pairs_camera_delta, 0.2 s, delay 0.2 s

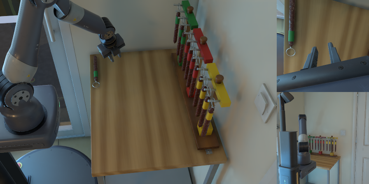R -106 -163 1397, 13 40 91, 83 -55 13, 29. Base. Camera 1078, 1 -66 -75

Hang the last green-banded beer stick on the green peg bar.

position x=-55 y=+17 z=+19 rotation rx=+8.7 ry=-1.8 rz=+14.9
